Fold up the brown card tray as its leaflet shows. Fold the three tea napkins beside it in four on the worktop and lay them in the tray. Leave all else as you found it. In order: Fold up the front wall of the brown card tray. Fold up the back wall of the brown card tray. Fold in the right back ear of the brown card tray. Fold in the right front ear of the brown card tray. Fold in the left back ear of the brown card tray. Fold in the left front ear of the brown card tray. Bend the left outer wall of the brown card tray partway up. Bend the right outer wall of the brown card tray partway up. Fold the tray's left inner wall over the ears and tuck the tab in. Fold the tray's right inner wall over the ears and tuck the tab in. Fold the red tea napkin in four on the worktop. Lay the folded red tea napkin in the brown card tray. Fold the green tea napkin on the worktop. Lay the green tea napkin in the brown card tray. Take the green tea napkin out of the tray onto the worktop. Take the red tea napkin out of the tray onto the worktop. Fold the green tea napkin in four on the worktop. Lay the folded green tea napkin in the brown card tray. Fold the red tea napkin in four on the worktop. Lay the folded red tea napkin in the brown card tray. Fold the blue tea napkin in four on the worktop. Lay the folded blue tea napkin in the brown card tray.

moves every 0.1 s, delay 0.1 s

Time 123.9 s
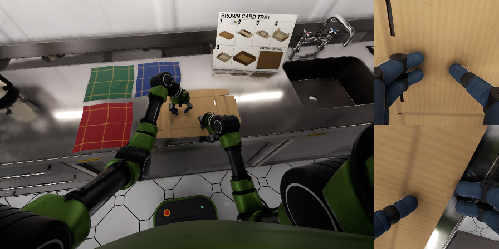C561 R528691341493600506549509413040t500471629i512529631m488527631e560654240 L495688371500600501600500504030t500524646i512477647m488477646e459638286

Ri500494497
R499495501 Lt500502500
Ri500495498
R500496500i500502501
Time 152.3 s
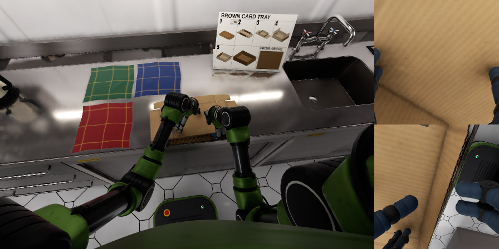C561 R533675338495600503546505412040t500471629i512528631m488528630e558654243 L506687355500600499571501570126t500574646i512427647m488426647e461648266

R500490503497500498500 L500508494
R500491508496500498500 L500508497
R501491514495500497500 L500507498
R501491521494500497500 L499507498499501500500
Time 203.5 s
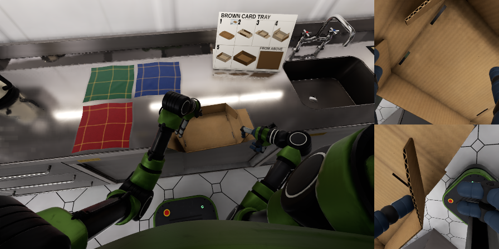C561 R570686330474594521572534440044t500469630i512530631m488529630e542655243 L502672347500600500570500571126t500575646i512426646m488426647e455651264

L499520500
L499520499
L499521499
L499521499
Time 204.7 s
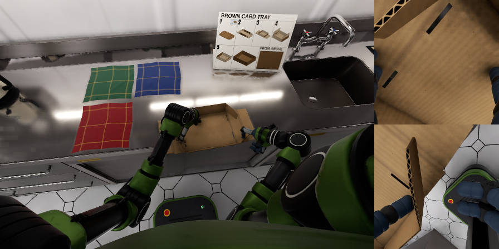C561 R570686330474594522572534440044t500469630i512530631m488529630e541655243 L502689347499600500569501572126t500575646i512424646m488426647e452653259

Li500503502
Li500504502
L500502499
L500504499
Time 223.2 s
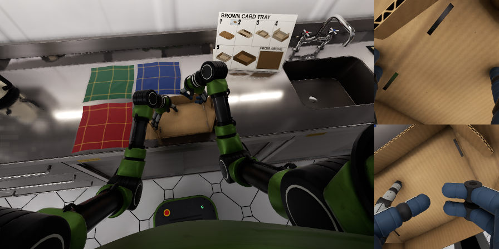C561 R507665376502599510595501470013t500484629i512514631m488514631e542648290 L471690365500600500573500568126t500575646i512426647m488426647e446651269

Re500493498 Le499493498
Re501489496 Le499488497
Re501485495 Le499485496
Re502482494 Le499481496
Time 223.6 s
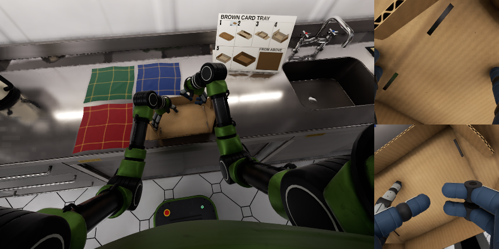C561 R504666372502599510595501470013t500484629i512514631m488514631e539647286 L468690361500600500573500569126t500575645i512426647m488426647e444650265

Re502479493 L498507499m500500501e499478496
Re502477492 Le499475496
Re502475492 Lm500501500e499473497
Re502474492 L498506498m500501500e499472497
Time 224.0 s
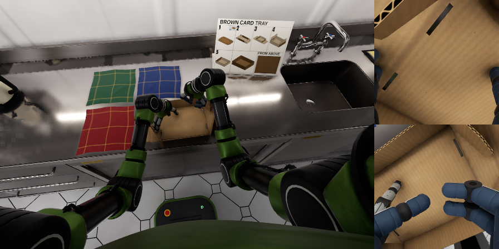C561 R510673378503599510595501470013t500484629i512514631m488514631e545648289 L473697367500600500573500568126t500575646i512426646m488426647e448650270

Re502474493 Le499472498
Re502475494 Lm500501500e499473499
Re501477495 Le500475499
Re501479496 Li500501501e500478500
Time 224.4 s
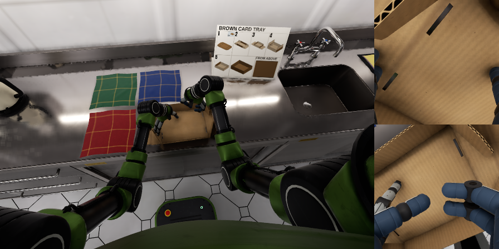C561 R507684375503600510596500470013t500484629i512514631m488514631e543652284 L470709364500600500573500569126t500575645i512426646m488426646e446653266

R500499500e501483497 Le500482500
Re500486498 L498505498e500486501
Lt500500501e500491500
hold
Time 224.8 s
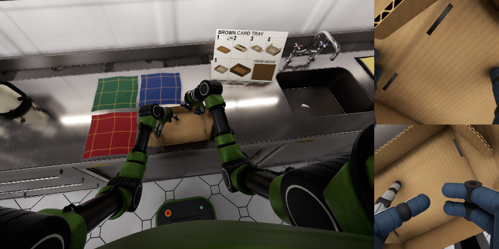C562 R508689372503599510595501469013t500484629i512514631m488514631e544651279 L471714362500600500573500568126t500575645i512426647m488426646e446651264

R499499499 Li500502500
Lt500500499
hold
Lm500501501
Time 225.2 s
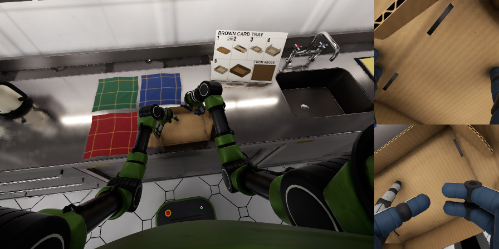C561 R507694378503599510595501469013t500484629i512514631m488514631e544655285 L471718367500600500573500568126t500575646i512426646m488426646e446655270

hold
hold
R500504499499499500500
R499508499499498500500
R499513500498497500500
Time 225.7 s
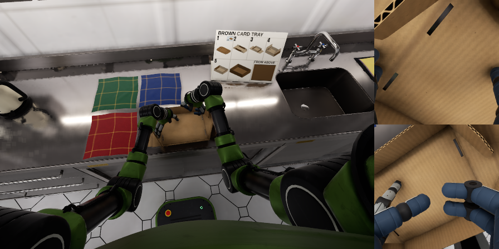C562 R508691372503600509595501470013t500484629i512514631m488514631e544652279 L471715362500600500573500568126t500575645i512426646m488426647e446651264

R499516500498496500500 Lt500499501
R499518500498496500500
R499521500498495500500 Li500501501
R499523500498495501500
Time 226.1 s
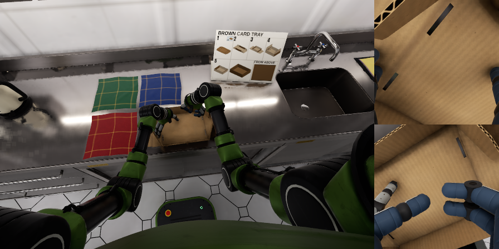C562 R508696372502600507596500473013t500484629i512514631m488514631e544651280 L471715362500600500573500568126t500575645i512426646m488426647e446651264

R499525500497494501500
R499526500497494501500 Li500502501
R499526500497493500500
R499526500498494500500
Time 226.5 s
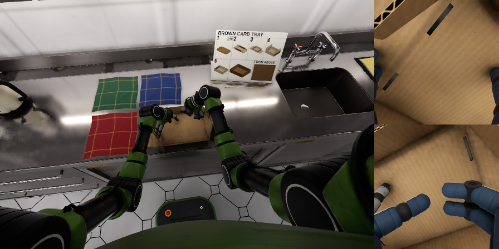C562 R507704372501600504598500479013t500484629i512514631m488514631e544651281 L471715362500600500573500568126t500575646i512426647m488426647e446651264

R499524500498494500500
R498522500498495501500
R499519500498495500500
R499518499498496500500
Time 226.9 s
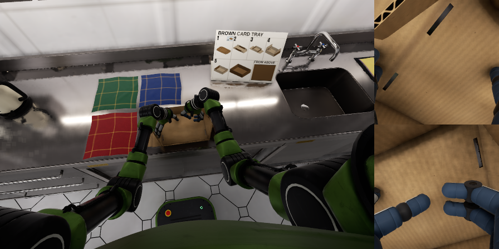C562 R507712372501600502599500486013t500484629i512514631m488514631e543650284 L471715362500600500573500568126t500575646i512426647m488426647e446651264

R499515499498497500500 Lm500502500
R499510500
R499505500
R500502500500499500500
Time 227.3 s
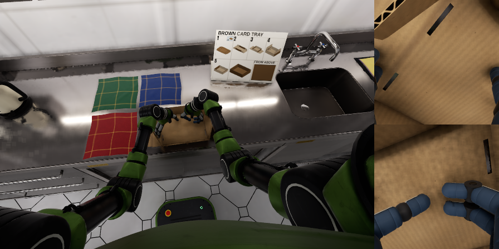C562 R507716372500600500599500489013t500484629i512514631m488514631e543649286 L471715362500600500573500568126t500575646i512426647m488426646e446651264

R500500499
Lm500501501
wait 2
R499502499
R499504500
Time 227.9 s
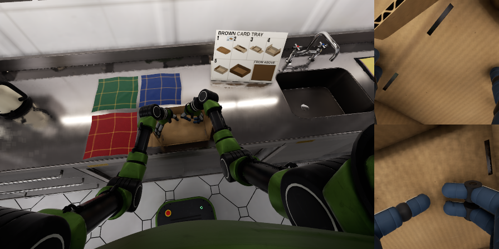C562 R507717372500600500599500490013t500484629i512514631m488514631e543648287 L471715362500600500573500568126t500575646i512426647m488426646e446651264

R499507500
R500508500
R500508499
R500508499
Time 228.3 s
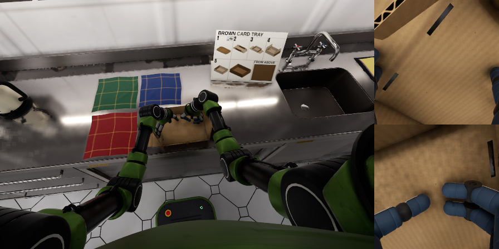C562 R507718372500600500599500490013t500485629i512514631m488514631e543648287 L471715362500600500573500568126t500575646i512426647m488426647e446651264

R501509499t500500501 Lt500498500
R501507499
Rt500499502
R501506499
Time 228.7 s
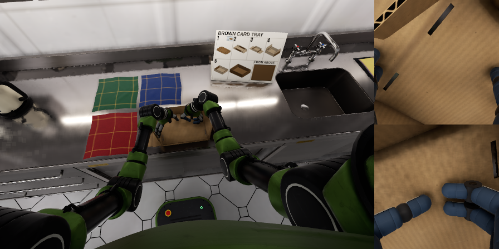C561 R506722378500600500600500490012t500486628i512514630m488514630e542652294 L471719368500600500573500568126t500575645i512426647m488426647e446655271

Rt500499503 Lt500498501
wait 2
R502505499t500498503m500499500 L499499499t500489501i500509500m500508500
Rt500497504 L500494499t500486501i500512500m500512500
L500489499t500487501i500512500m500512500
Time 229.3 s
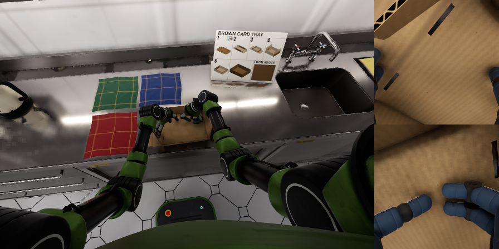C561 R506722379500600500600500490011t500486628i512514630m488514630e542652294 L471718367499600500573501568124t500571645i512430647m488430647e446655271

L501487499t500488500i500511500m500511500
Rt500496504 L502485499t500489500i500511500m500511500
L502484499t500489500i500511500m500512500
Rt500495505m500501500 L502484500500501500500t500489500i500511500m500512500
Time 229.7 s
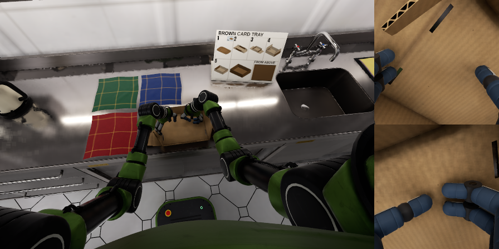C561 R506722378500600500600500490010t500487629i512514631m488513630e543652293 L471715367500600500573500568092t500555646i512445647m488445647e446655269

L501483500t500489496i500511497m500512496
L500482501t500489491i500512492m500512491
Rt500495504 L500480501500501500500t500487485i500513487m500513485
Rt500494504 L500479500500502500500t500489488i500512487m500510488
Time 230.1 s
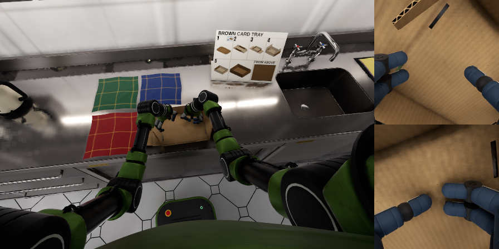C561 R506722378500600500600500490011t500486629i512514631m488514630e543652293 L471709367500600500574500567061t500540640i512461641m488462640e446655269

L500477499500503500500t500491498i500506499m500505499
R502505499 L498475498500504500500t500499497i500500497m500501498
L497474498500506500500t500498498i500501498m500502498
Rt500494504 L495476497500508500500t500490494i500508495m500508495
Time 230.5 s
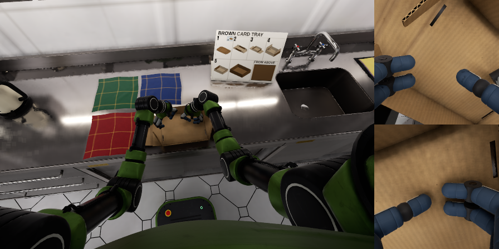C561 R506722378500600500600500490012t500485629i512514631m488514630e543652293 L471702367500600501576499565045t500531632i512469634m488469633e446655270

L494481497500509500500t500499498i500501497m500501498
L492487496500509499500t500503500i500499499m500498500
L491492496500509499500
L489496495500510499500
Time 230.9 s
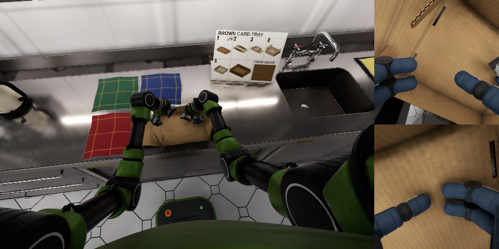C561 R506722378500600500600500490012t500485629i512514631m488514630e543652293 L469697366500600501581499559039t500528629i512471630m488472630e445655270

L487498494500511499500
L484498494501511498500
L482498494501511498500
Rt500494504 L481499493501511497500
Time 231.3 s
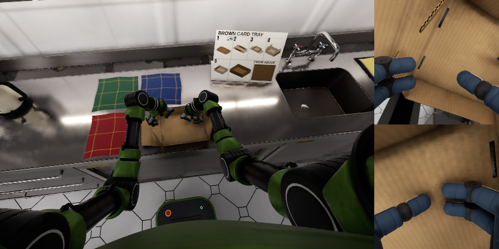C561 R506722378500600500600500490012t500485629i512514631m488514630e543652293 L465695364502600501588497548043t500531629i512470630m488470631e444655270

L480499493501511497500
L480499493501511497500
L479499493501511497500
L479499493501510497500
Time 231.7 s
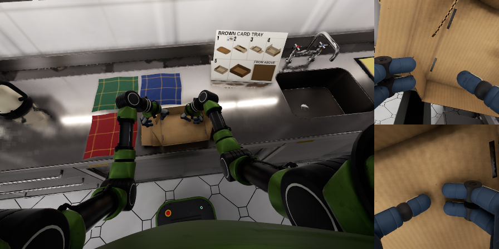C561 R506722378500600500600500490012t500485629i512514631m488514630e543652293 L459695362506600502593494537043t500531629i512470630m488470631e441655269

L479500493501510497500
L480500493501510497500
L480500494501509497500
L481499494501509497500
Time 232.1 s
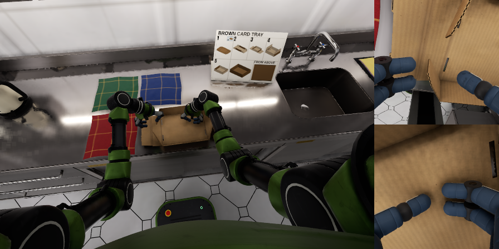C561 R506722378500600500600500490012t500485629i512514631m488514630e543652293 L452695360509600503596490527043t500531629i512470630m488470631e439655269

L481499494501509497500
L482500494500509497500
L483500494500508497500
L487500496
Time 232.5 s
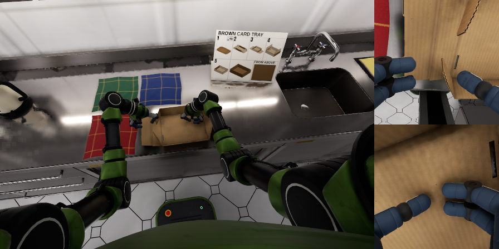C561 R506722378500600500600500490012t500485629i512514631m488514630e543652293 L446695358513599503598487517043t500531629i512470630m488470631e437655270

hold
hold
Rt500493504
hold
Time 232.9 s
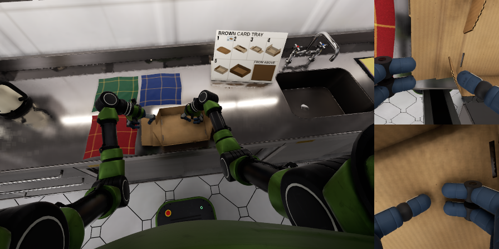C561 R507722378500600500600500490012t500485629i512514631m488514630e543652293 L444695357514599502598486514043t500531629i512470630m488470631e436655270

hold
L497509501501500497500
L493518503501500493500
L490526504501500491500
L489527504501500490500
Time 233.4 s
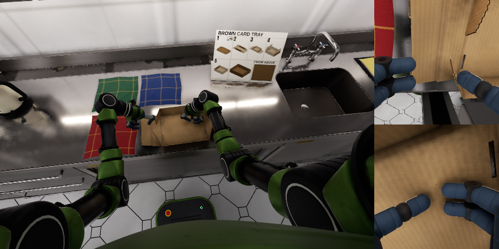C561 R506722378500600500600500490013t500485629i512514631m488514630e543652293 L443698358518598503597482514043t500531629i512470630m488470631e435655270

L490527504502500491500
Rt500494505 L492526502502500492500
L493525500501500493500
L494524499501500494500
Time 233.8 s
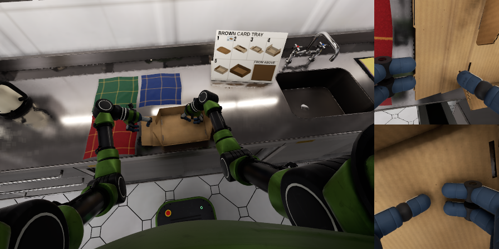C561 R507722378500600500600500490012t500485629i512514631m488514630e543652293 L440706359528596504595472513043t500531629i512470630m488470631e433654272

L495523499
L496522500501500496500
L497520500
L498518500501500497500
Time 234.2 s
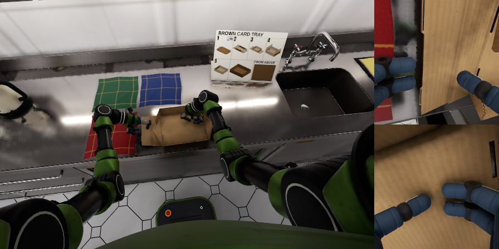C561 R507722378500600500600500490012t500485630i512514631m488514630e543652293 L439713359533594504593467513043t500531629i512470630m488470631e431653273

L500516499
Rt500493504 L502513500500499498500
L504510500
L506506501500500499500
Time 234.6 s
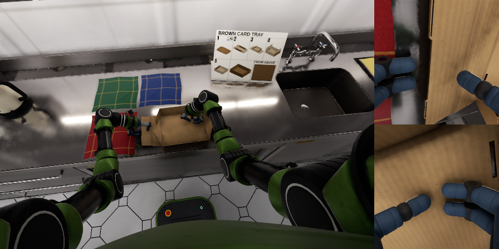C561 R507722378500600500600500490012t500485630i512514631m488514630e543652293 L438718359535594505593465513043t500531629i512470630m488470631e430653274

L508503501
L510501502
L513500502
L514500502
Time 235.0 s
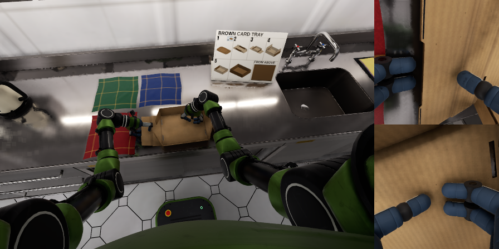C561 R507722378500600500600500490012t500485630i512514631m488514630e543652293 L441720360536593505592464513043t500531629i512470630m488470631e430652275

L512496501500500501500
L508492500500500502500
L505487500500500504500
L505483500499500505500
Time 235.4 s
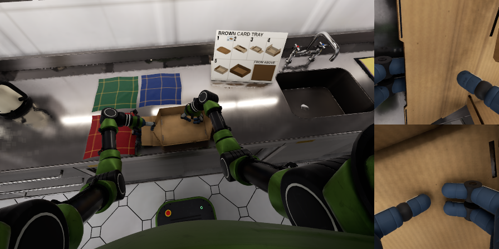C561 R507722378500600500600500490012t500485630i512514631m488514630e543652293 L444718360534594505593465513043t500531629i512470630m488470631e432653274

L507480501499500506500
L509478501499500507500
L511478502499500507500
L513478502499500507500
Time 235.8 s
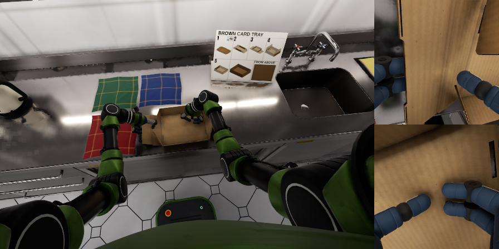C561 R507722378500600500600500490012t500485630i512514631m488514630e543652293 L446712360528596504595471513043t500531629i512470630m488470631e434654272

L515479502499500507500
L517479502499500508500
L519480502499500508500
L521481503498500508500
